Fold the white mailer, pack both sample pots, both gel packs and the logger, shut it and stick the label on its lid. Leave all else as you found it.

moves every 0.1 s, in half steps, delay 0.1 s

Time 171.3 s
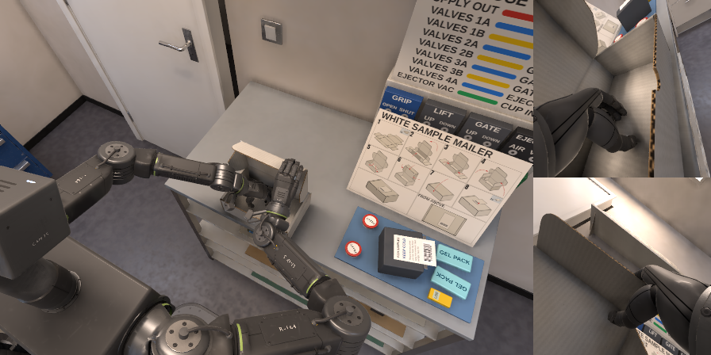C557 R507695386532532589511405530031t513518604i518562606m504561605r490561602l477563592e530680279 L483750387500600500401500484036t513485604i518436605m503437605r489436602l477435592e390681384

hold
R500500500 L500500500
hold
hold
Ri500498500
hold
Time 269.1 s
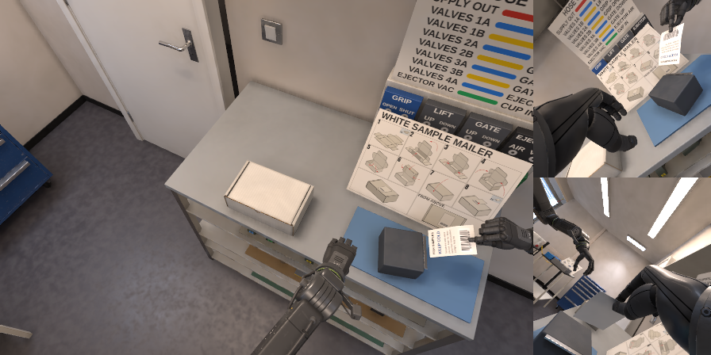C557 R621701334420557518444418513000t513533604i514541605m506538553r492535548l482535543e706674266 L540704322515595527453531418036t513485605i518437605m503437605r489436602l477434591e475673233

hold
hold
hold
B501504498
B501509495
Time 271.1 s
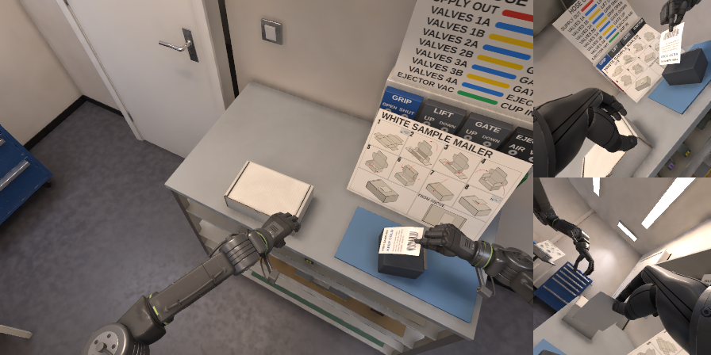C557 R585701333426557536449418525000t513533604i514541605m506538553r492535548l482535543e656674248 L504704340521595523435531431036t513485605i518437605m503437605r489436602l477434591e423673266

B512572464
B513573464
B513574463
B513575463
B513575463
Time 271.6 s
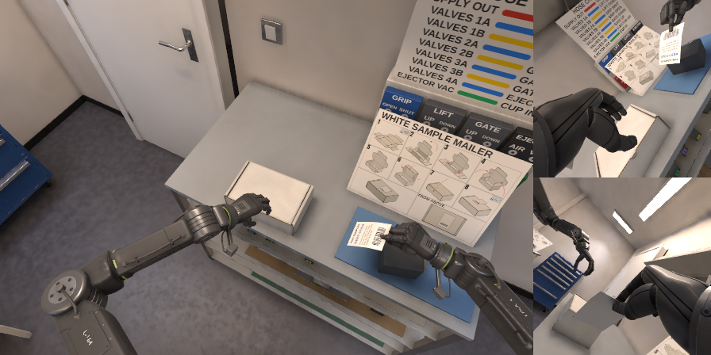C557 R565701336431557545453418532000t513533604i514541605m506538553r492535548l482535543e624674243 L485704354524595520426531440036t513485605i518437605m503437605r489436602l477434591e395673292

Rt502509497i501494498r500501499 B513574463
B513574463
B513573464
B513571465
B512568466
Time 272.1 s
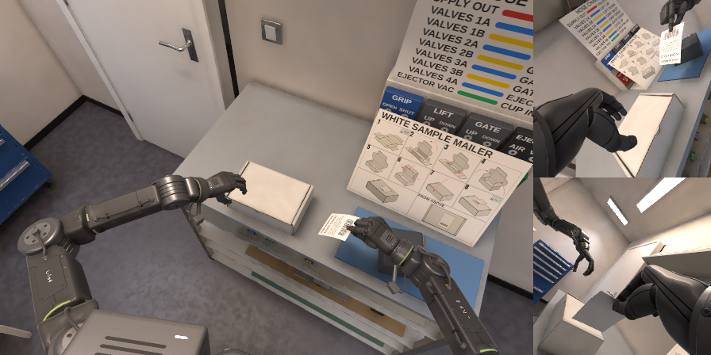C557 R544701343438557554457418538000t513533604i514542605m506538553r492535547l482535543e590674242 L468704371527595516419531451036t513485605i518437605m503437605r489436602l477434591e370673322

B511566467
B511564469
B510561470
B510557471
B509554473
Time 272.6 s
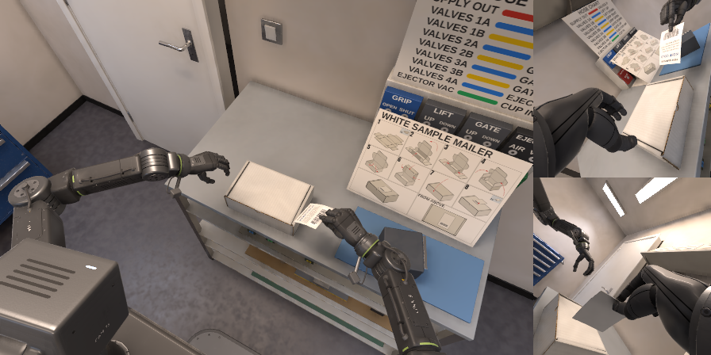C557 R528701350445557561462418543000t513533604i514542605m506538553r492535547l482535543e561674245 L455704388528595513414531460036t513485605i518437605m503437605r489436602l477434591e352673350

B508550476
B507546478
B507541480
B506536482
B505531484
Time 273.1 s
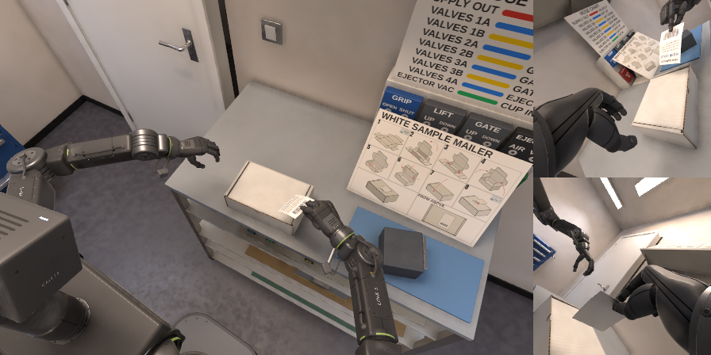C557 R516701357450557565466418546000t513533604i514542605m506538553r492535547l482535543e539674249 L447704401529595510411531468036t513485605i518437605m503437605r489436602l477434591e341673373

B504526487
B503521489
B502516492
B501510495
B501505498
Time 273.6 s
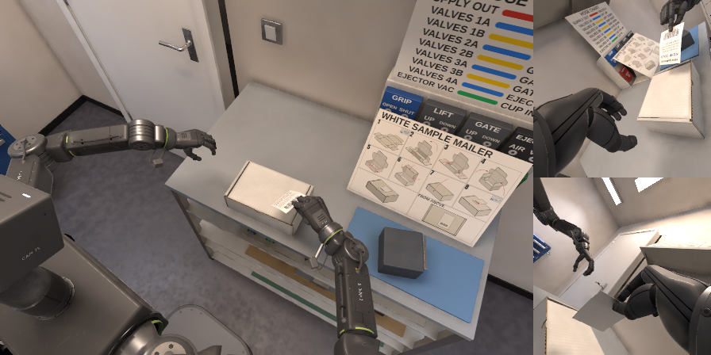C557 R511701361453557567468418547000t513533604i514542605m506538553r492535547l482535543e529674252 L444704407530595509409531472036t513485605i518437605m503437605r489436602l477434591e336673385

hold
hold
hold
hold
hold
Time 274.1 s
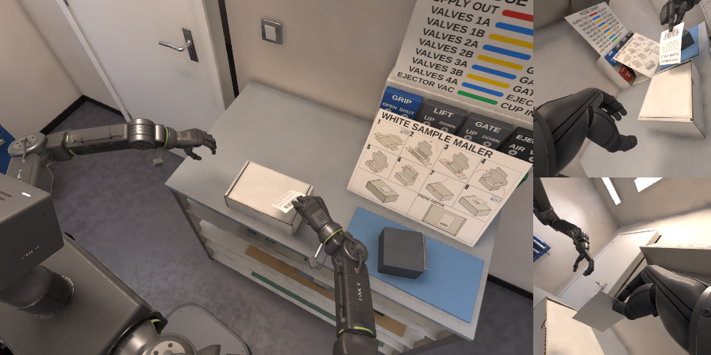C557 R511701361453557568468418547000t513533604i514542605m506538553r492535547l482535543e528674253 L444704407530595509409531472036t513485605i518437605m503437605r489436602l477434591e336673386

R487500512500516500500
R476502525500530500500
R464504534500542500500
R461506537500548500500
R458506538500550500500
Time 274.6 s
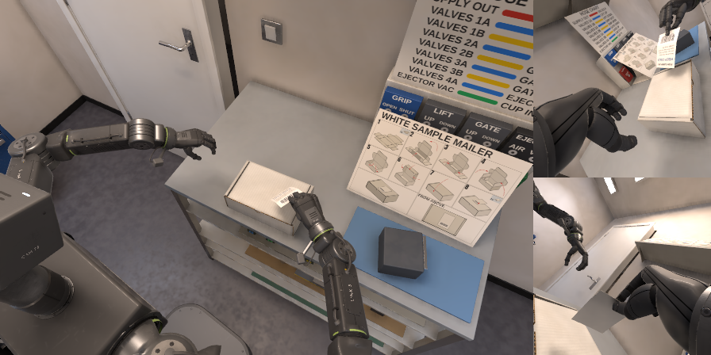C557 R508701365464557574476418551000t513533604i514542605m506538553r492535547l482535543e527676251 L444704407530595509409531472036t513485605i518437605m503437605r489436602l477434591e336673386

R457506537500550500500
R457508537500550500500
R458508538498550499500
R464508536498552499500
R468508535500554500500
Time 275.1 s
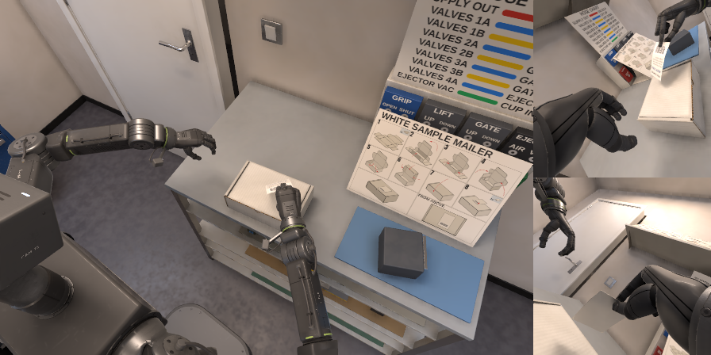C557 R500703374489557582493418556000t513533604i514542605m506538553r492535547l482535543e517697251 L444704407530595509409531472036t513485605i518437605m503437605r489436602l477434591e336673386

R470508536500554500500
R469508538500556500500 L503500497500502500500
R468508540500556500500 L530510494500510506500
R466510541500554500500e302570587 L560522492499520515500
R468520540500552500500e313544581 L587530489499528519500
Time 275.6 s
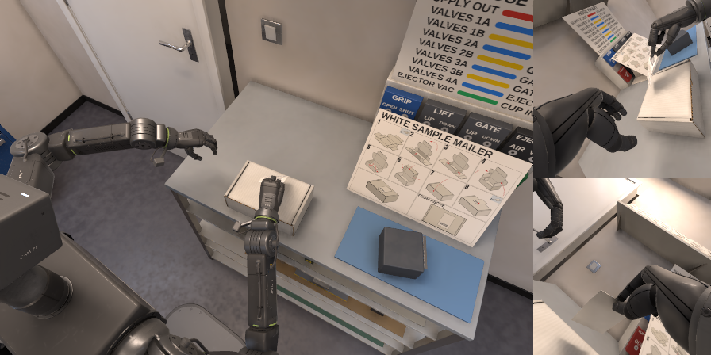C557 R494704382518557580512418555000t513533604i514542605m506538553r492535547l482535543e486724263 L446705407528596508408529474036t513485605i518437605m503437605r489436602l477434591e337673387

R470534536500546500500e330522568 L598532487498532523500
R477548523500534500500e376510538 L602534484500532523500
R482558508e424506510 L602532484500532523500
R486560491e462506486 L602534484501532522500
R486558480e482506472 L604534485501532522500
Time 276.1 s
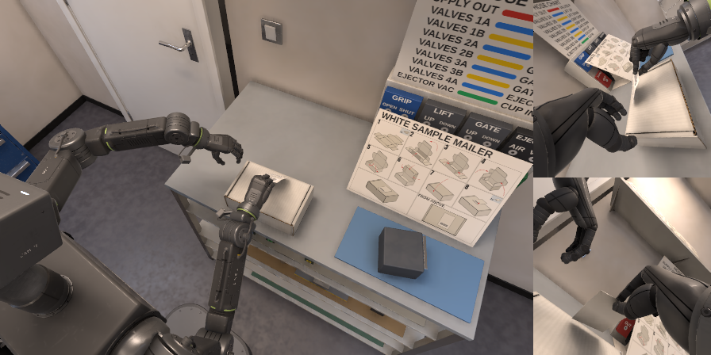C557 R490712388537557573526418551000t513533604i514542605m506538553r492535547l482535543e457730273 L464712405514599502401515494036t513485605i518437605m503437605r489436602l477434591e359676392

R486552474e491506467 L604534485499532521500
R486548474e495504466 L599536481499532519500
R487544476e496504469 L590540475501528515500
R489542477e497502473 L579544469501524509500
R492538482e495502479 L573548465502520505500
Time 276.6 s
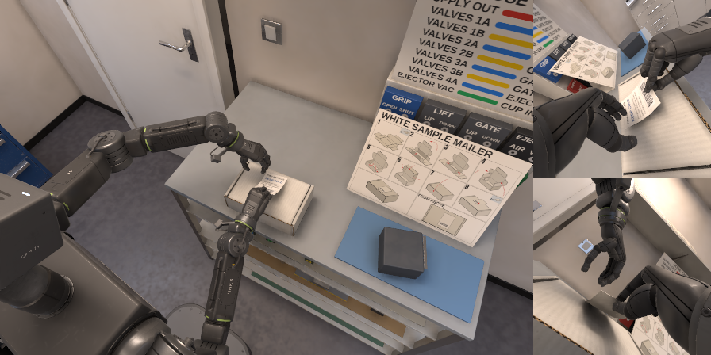C557 R488722383537557573526418551000t513533604i514542605m506538553r492535547l482535543e454731267 L483720402501600499401501515036t513485605i518437605m503437605r489436602l477434591e386676390

R493534485e491502484 L564548464502518501500
R495524490e493502491 L547546470503514499500
L528542481
L513536488
L504530495
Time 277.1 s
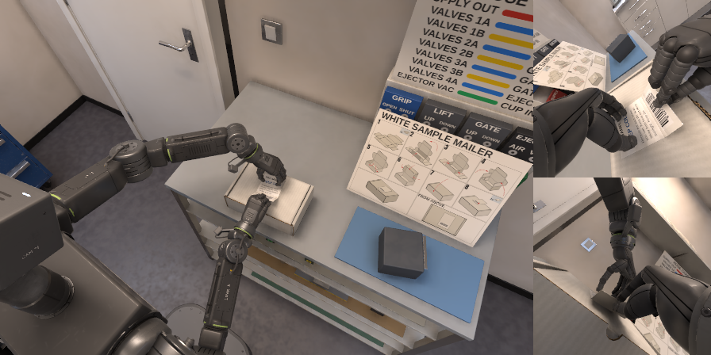C557 R487728381537557573526418551000t513533604i514542605m506538553r492535547l482535543e453732264 L493729397500600500403500525036t513485605i518437605m503437605r489436602l477434591e400679383

L501520498500500500500
Lm500499500
hold
hold
Lt500499500
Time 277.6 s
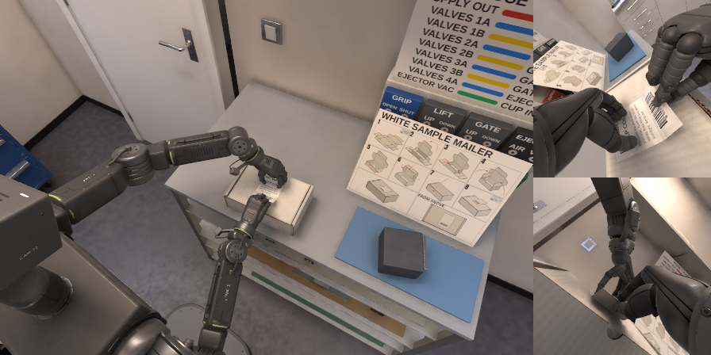C557 R487728381537557573526418551000t513533604i514542605m506538553r492535547l482535543e453732264 L494731396500600500403500526036t513486604i518437605m503437605r489436602l477434591e402681382

Li500499500m500498501
Rt502507498i501495498
Rt501502499i500498499
Rt500499500i500501500
Rt500499500i500502501 Lm500497501
Rt500499500i499503501
Rt500498500i499504501
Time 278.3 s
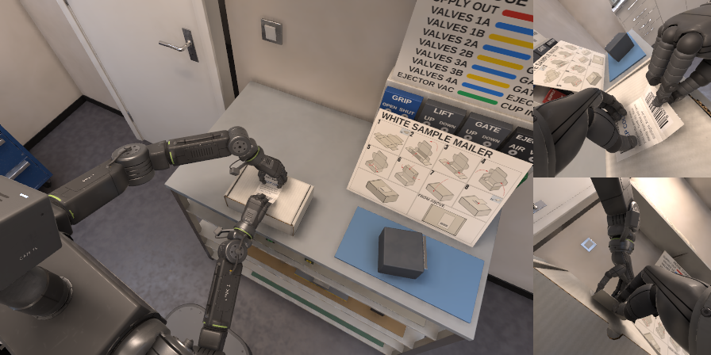C557 R487728381537557573526418551000t513531604i514541605m506538553r492535547l482535543e453732264 L494731396500600500403500526036t513485604i518437605m503437605r489436602l477434591e402681382

Rt500494500i499508501m500500501r500500501l500500501 Lt500499500
Rt500491500i499510500m500499504r500498503l500499503
Rt500491500m500500505r500499505 Li499499501m500497502
Rt500493500m500500505r500499503l501498503
Rt500496499r500500502l501499503
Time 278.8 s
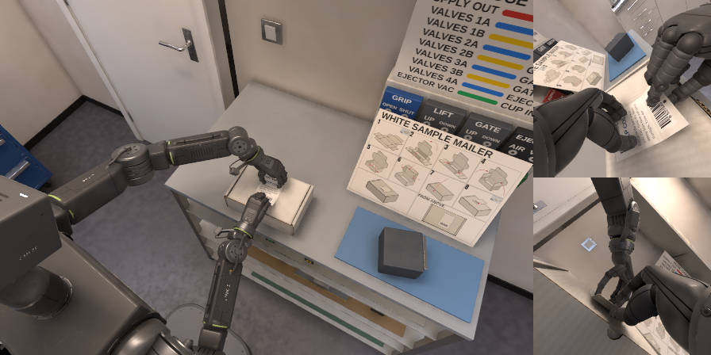C557 R487728381537557573526418551009t512522605i513550606m506537556r492534550l482534546e453732264 L494731396500600500403500526036t513485604i518436605m503437605r489436602l477434591e402681382

Rr500500502l501499502 Lm500496501
Rm500500502 Li500499500
Rt501500500r500500502l500500502
R498500495t501501501 Lm500495501
R492500486t501502501m500500501r500500502e509500486 Lt500499500i500499500
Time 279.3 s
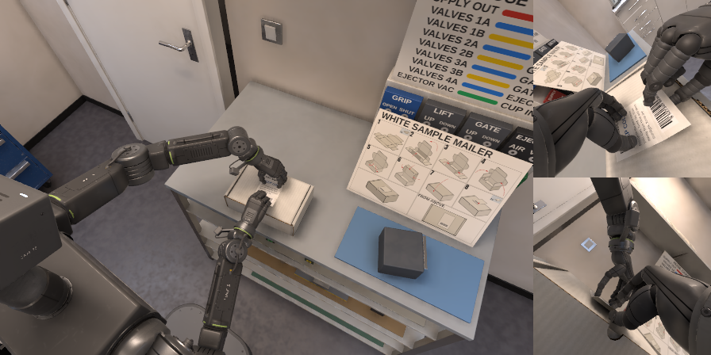C557 R487728381537557573526418551014t513519604i513553606m506538560r492534553l482533549e453732264 L494731396501600500403501526036t513485604i517437606m504437605r489436602l477434591e402681382

R487500476t500503501e516500474
R486498469t500504500m500499501e523500466
R483498464t500505500e527500461 L499508497
R482496462e528500459 L498494495m499496502
R483492460m500500501e524498458 L496482488
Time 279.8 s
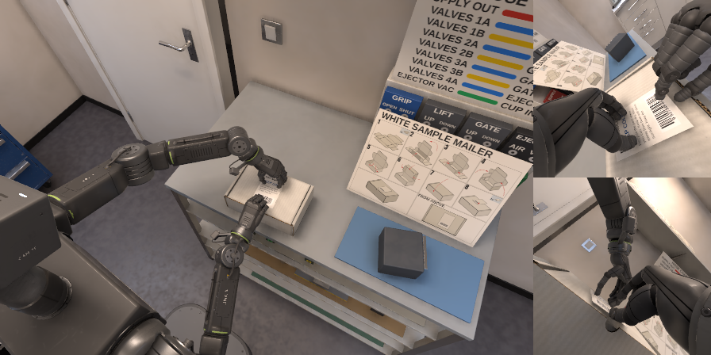C557 R484728377537557573526418551009t513523605i513553606m506537562r492534555l482533550e455732259 L494731396501600500403501525036t513485604i517436606m504436605r489436602l477434591e402681382

R491470454497498501500t499501500e539496459 L487478472
R507448451497496501500e566490460 L479484458m500499500
R542440456492490504500 L478504462t500501500i500501500m501503499
R581446466488484504500 L486524476
R611452475483478505500 L493526489m500502499
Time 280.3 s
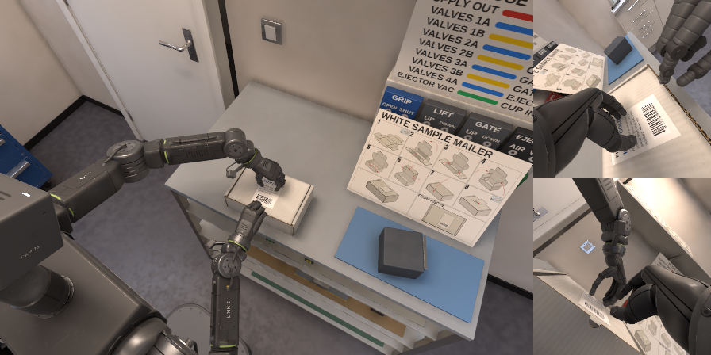C557 R484722369535558573526419552007t513526605i513553606m506537563r492534555l482533550e466731250 L492729392500600500403500525037t513484604i517436606m503434606r489436602l477434591e397681384

R627456478483476506500 L499516496m500501499
R629456479482476508500 L498494495
R623458479483478506500 L491480488i500499500
R591466484487484506500 L479476465
R553478489492492504500 L469482444
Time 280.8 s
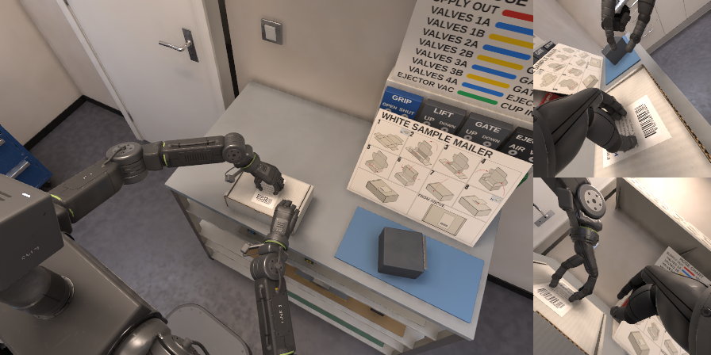C557 R507714364522568570520426565007t512526605i513554606m506537563r492534555l482533550e501714245 L491731390500600500403500525036t512485604i517437606m503436605r489436602l477434591e396682384

L470504449
R503494497 L478524466
L490526486
hold
hold
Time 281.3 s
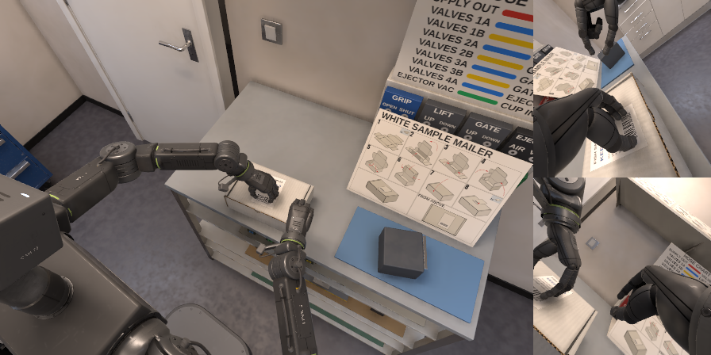C557 R514711363518570569519429568007t512526605i513554606m506537563r492534555l482533550e509706243 L487731383500600500403500525036t512485604i517436605m503436605r489436602l477434591e391683386

hold
Li501499500m500499501
hold
hold
R497500501 Li500499500
Lt501499500m500498501
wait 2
R511496493t500498500i500502500 L496480501t501502500i500495500m500494501r500497500l500497500
R522492487503498499500t500492500i500507500 L489458502500498500500t501509500i500488500m500487501r500491500l500492500e489476513
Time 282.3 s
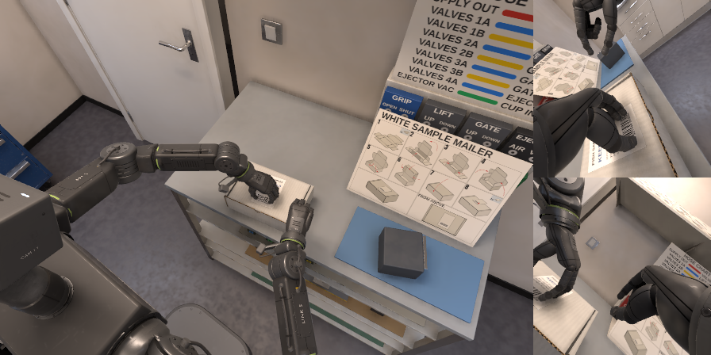C557 R514711363518570569519429568007t512526605i513554606m506537563r492534555l482533550e508706243 L487731382500600500403500525036t512485604i518437605m503437605r489436602l477434591e391684385

R533490480t500487500i499512500 L463438514501488492500t500515500i500485500m501481500r500486500l500488499
R536488477503496499500t500484500i499516500 L430432528501476485500t500517500i500485500m500484499r500484500l500488497
R536486477503496499500t500482500i500517500 L400434540499466478500t500517499i500486499m500486499r500483500l500489495
R535486479503496499500t500482500i500517500 L384440549500462477500
R537488480503498499500t501482498i501517498 L379442552499460474500i500495499
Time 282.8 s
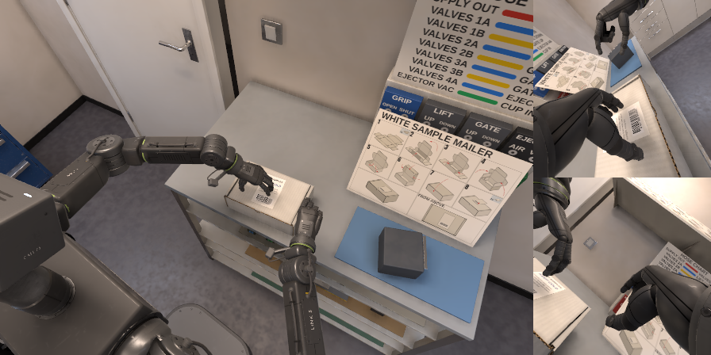C557 R520710360517569570517428567034t512508605i512571606m506537563r492534555l482533550e511702239 L479722386506600501401506516077t513505604i518416605m503415605r489416603l478420590e379680390

R539490480503498499500 L377446551499460474500l499494497
R540488478504498499500t500493498 L377446551499458474500
R538488478504496499500i500502499 L377446551501458475500l499496498
R538488478 L377446551501458475500e359468467
R535488479503496499500 L383448547501460475500e373462462
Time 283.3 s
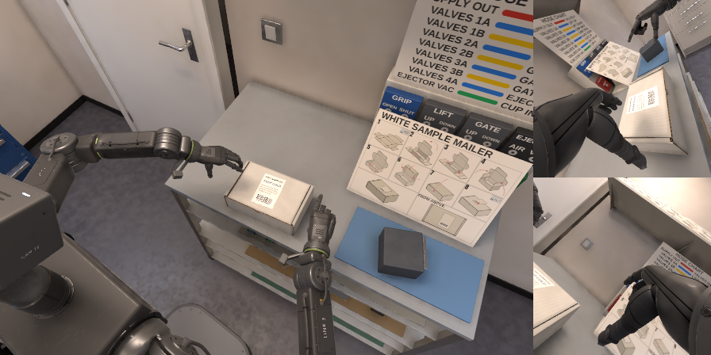C557 R528708356516568572516427566060t513490603i513588604m506537563r492534555l482533550e514697235 L457711396523597505404524488081t513510603i518411604m503411605r489410603l477412586e349678390

R527492484503498499500 L415462535500472483500
L451478518
hold
hold
L498498499500498500500
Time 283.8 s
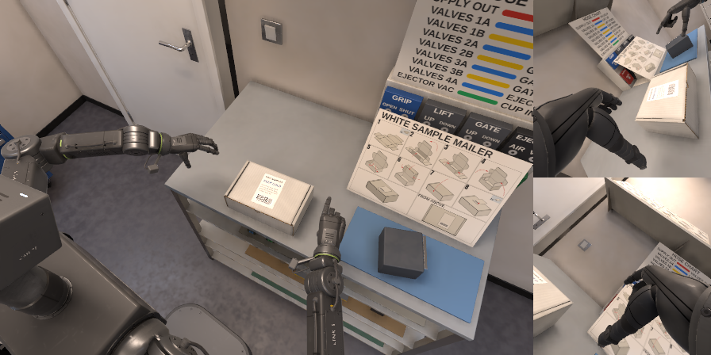C557 R532706354515567573514425565061t512489603i513589604m506537563r492534555l482533550e515693232 L442704403532594510410534471081t513510603i518411604m503411605r489410603l477412586e332673384

R499498497
hold
hold
L498500499
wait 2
L497500501
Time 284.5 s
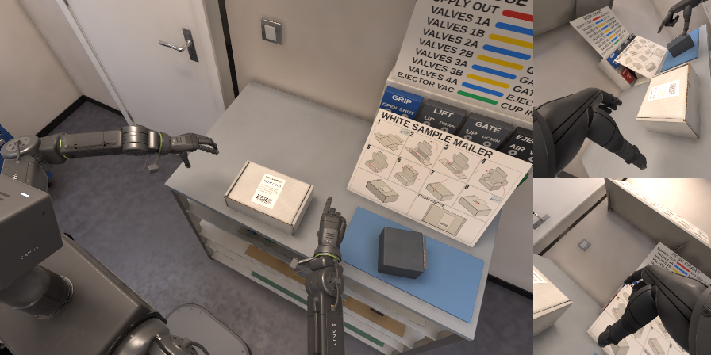C557 R533706354515567573514425565061t512489603i513589604m506537563r492534555l482533550e515693232 L441704403532594511411534471081t513510603i518411604m503411605r489410603l477412586e332673384

hold
hold
hold
hold
hold
hold
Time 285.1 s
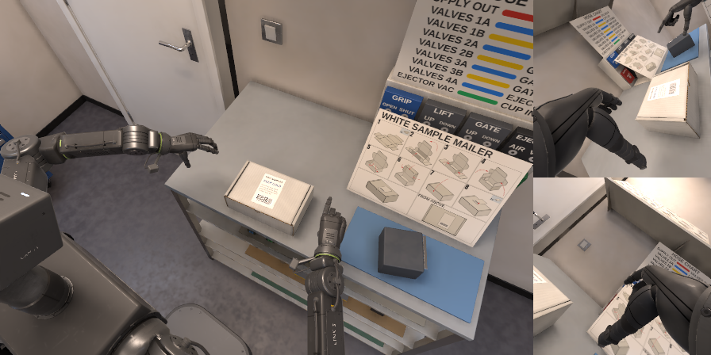C557 R533706354515567573514425565061t512489603i513589604m506537563r492534555l482533550e515693232 L441704404532594511411534471081t513510603i518411604m503411605r489410603l477412586e332673384

hold
hold
hold
hold
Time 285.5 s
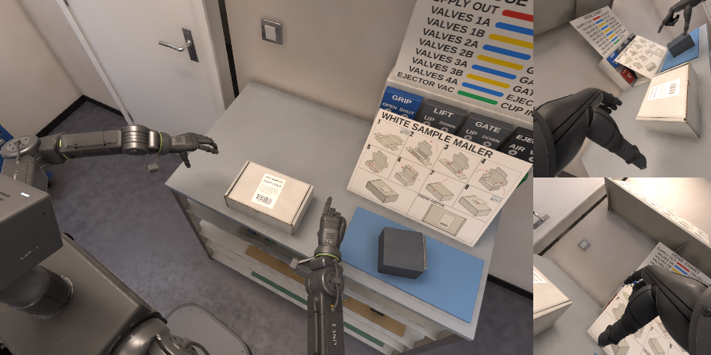C557 R533706354515567573514425565061t512489603i513589604m506537563r492534555l482533550e515693232 L441704404532594511411534471081t513510603i518411604m503411605r489410603l477412586e332673384

hold
hold
hold
hold
hold
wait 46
done
